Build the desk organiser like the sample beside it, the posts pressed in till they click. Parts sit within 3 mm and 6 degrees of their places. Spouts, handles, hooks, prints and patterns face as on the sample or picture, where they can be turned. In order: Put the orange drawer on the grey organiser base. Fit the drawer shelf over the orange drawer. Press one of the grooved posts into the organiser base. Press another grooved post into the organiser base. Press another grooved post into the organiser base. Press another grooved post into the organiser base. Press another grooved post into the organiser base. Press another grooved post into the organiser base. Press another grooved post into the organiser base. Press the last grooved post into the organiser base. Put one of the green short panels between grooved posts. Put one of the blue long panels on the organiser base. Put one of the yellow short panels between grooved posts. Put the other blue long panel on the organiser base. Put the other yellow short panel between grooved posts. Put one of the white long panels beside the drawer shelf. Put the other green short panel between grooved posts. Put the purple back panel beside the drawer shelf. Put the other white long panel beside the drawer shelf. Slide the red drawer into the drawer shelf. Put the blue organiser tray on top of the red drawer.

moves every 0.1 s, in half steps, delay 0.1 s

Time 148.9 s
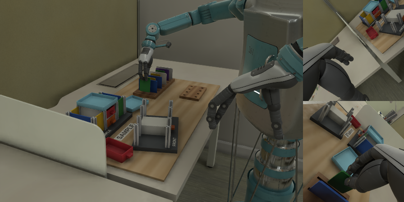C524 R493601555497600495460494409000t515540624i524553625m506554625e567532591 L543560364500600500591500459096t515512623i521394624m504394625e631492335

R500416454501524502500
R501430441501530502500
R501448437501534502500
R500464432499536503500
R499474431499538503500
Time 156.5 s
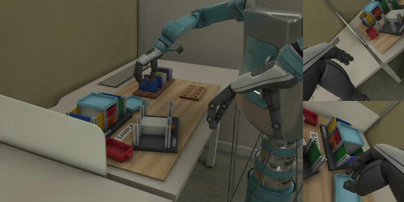C524 R494593517495600497407495463012t515533624i524561625m506560625e559537586 L543560364500600500591500459096t515512623i521394624m504394625e631492335

R503500575500462500500
R503502575500462500500
R503502575500462500500
R503502575500462500500
R503506575500462500500
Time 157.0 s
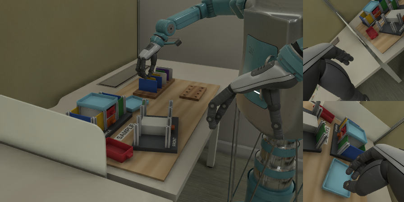C524 R495593539497600496427494432012t515533624i524561625m506560625e572525593 L543560364500600500591500459096t515512623i521394624m504394625e631492335

R504508574500462500500
R503512573500462500500
R504516570501462502500
R503522561501466502500
R502526549500472500500
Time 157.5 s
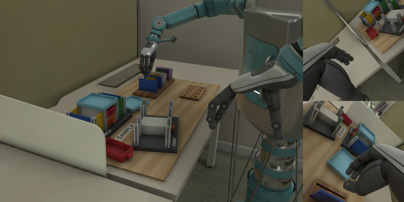C524 R495596557497600495450494414012t515533624i524561625m506560625e572525594 L543560364500600500591500459096t515512623i521394624m504394625e631492335

R502528532500482500500
R502526518500490500500
R500516507
hold
R500500500
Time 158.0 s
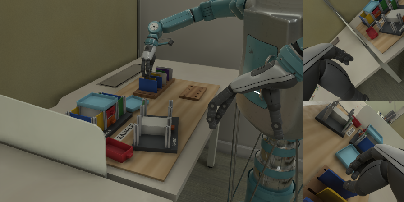C524 R496602563498600494461494408012t515533624i524561625m506560625e569529592 L543560364500600500591500459096t515512623i521394624m504394625e631492335

hold
hold
R500508500503500501500
R500516500
R502524499503502501500
R500526500
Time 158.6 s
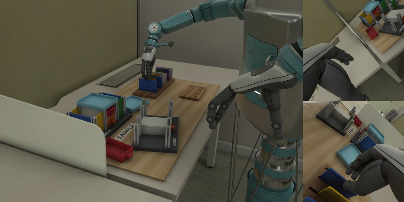C524 R496604563498600496460495408012t515533624i524561625m506560625e568530592 L543560364500600500591500459096t515512623i521394624m504394625e631492335

R500524500
R500518500
R500510500
hold
hold
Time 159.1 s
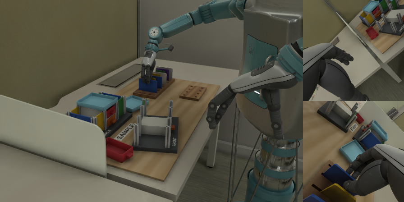C524 R496608563498600496460495409012t515533624i524561625m506560625e568532591 L543560364500600500591500459096t515512623i521394624m504394625e631492335

hold
Rt501506500i500495500m500496501
hold
Ri500494500m500495500
Rt500505500i500494500m500494500
Rt500505500i500494500m500494500
Rt500503499i499498499m500499499
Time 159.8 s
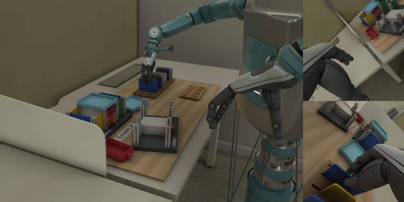C524 R496608563497600496460495409001t515538625i524554626m506555626e568532591 L543560364500600500591500459096t515512623i521394624m504394625e631492335

Rt501510496i498496497m500497497
Rt502516493i498494497m499495496
Rt502517493i498492497m499493496
Ri498491497m499492496
hold
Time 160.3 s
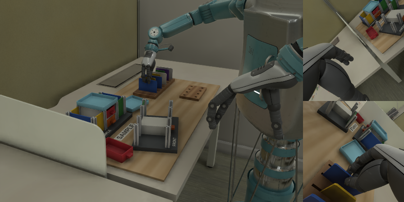C524 R496608563498600496460495409000t515541624i524554626m506554625e568532591 L543560364500600500591500459096t515512623i521394624m504394625e631492335

hold
R500480500
R499458498
R501436494500498500500
R503422486
R504412471500496500500
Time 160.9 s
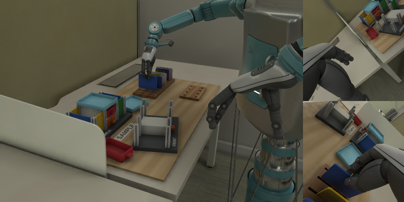C524 R496601562498600496460495408000t515540624i524554626m506554625e569529592 L543560364500600500591500459096t515512623i521394624m504394625e631492335

R508414451500494500500
R511426430500492500500
R512442414498490501500
R514460403499488503500
R515474398499486503500e476506492
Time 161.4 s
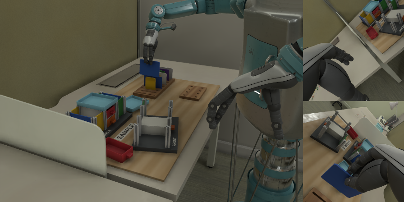C524 R498579546497600496467495406000t515540624i524554626m506554625e571524593 L543560364500600500591500459096t515512623i521394624m504394625e631492335

R516486395498486501500e465510488
R515494393498486501500
R516500395499486503500
R516502395499488503500
R516506392499488503500
